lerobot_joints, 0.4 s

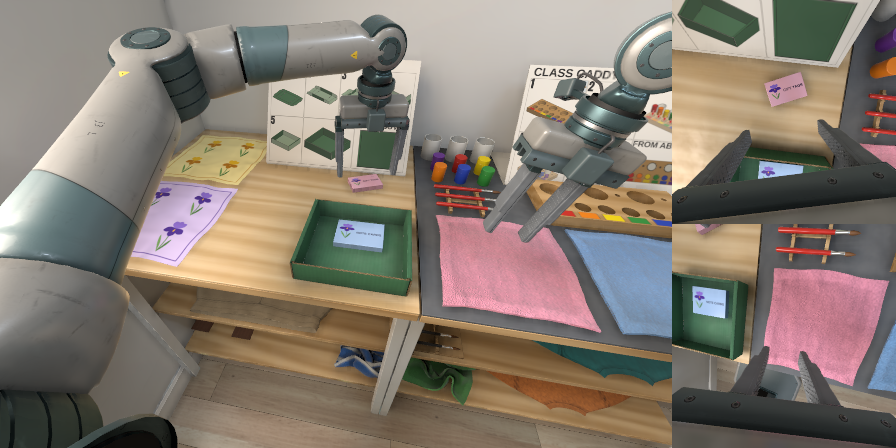R joints 104 37 -85 106 -70 90 -119, 552 -122 131, -4 20 -98, 17 -97 -20, 50. L joints 106 27 -97 82 -82 91 -101, 703 160 97, 9 4 -100, 42 -91 0, 115. Torso joints 499. Base. Head 20 42. Camera 134 28 451, 69 25 -67, 34 -94 0
{"right_j1.pos": 103.9, "right_j2.pos": 37.4, "right_j3.pos": -85.0, "right_j4.pos": 106.4, "right_j5.pos": -69.6, "right_j6.pos": 89.6, "right_j7.pos": -118.7, "right_grip.pos": 39, "left_j1.pos": 105.8, "left_j2.pos": 26.7, "left_j3.pos": -97.4, "left_j4.pos": 81.7, "left_j5.pos": -81.9, "left_j6.pos": 90.8, "left_j7.pos": -101.3, "left_grip.pos": 89, "t1.pos": 499.0, "forward.pos": 0.0, "left.pos": 0.0, "turn_left.pos": 0.0, "pan.pos": 20.0, "tilt.pos": 42.0}

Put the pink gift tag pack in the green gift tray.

{"right_j1.pos": 103.9, "right_j2.pos": 37.5, "right_j3.pos": -85.0, "right_j4.pos": 106.4, "right_j5.pos": -69.6, "right_j6.pos": 89.5, "right_j7.pos": -118.7, "right_grip.pos": 39, "left_j1.pos": 102.0, "left_j2.pos": 22.1, "left_j3.pos": -98.9, "left_j4.pos": 67.8, "left_j5.pos": -85.1, "left_j6.pos": 88.6, "left_j7.pos": -103.0, "left_grip.pos": 88, "t1.pos": 499.0, "forward.pos": 0.0, "left.pos": 0.0, "turn_left.pos": 0.0, "pan.pos": 20.0, "tilt.pos": 41.9}
